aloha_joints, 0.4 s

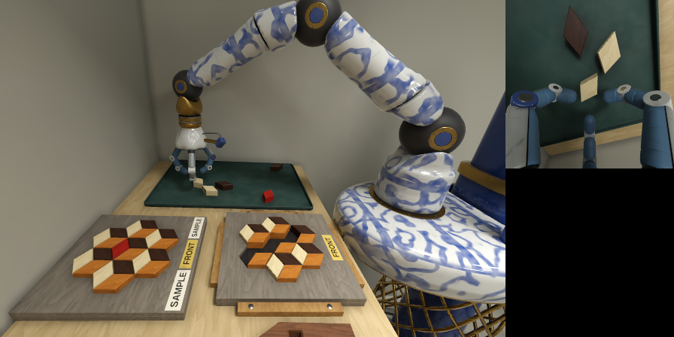R joints 14 47 -2 76 2 58 -56, 603 -145 36, -1 0 -100, 77 64 0, 43, tips 0 -30 133, 25 15 133, -25 14 133. Torso joints 510. Base. Camera 462 467 338, -5 -91 -41, -100 3 5
[0.237, 0.824, -0.039, 1.320, 0.034, 1.005, -0.975, 0.30, 0.000, -0.030, 0.133, 0.025, 0.015, 0.133, -0.025, 0.014, 0.133, 0.510, 0.000, 0.000, 0.000]

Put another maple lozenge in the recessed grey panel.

[0.236, 0.829, -0.040, 1.316, 0.028, 1.000, -0.981, 0.30, 0.000, -0.029, 0.133, 0.026, 0.015, 0.133, -0.025, 0.014, 0.133, 0.510, 0.000, 0.000, 0.000]
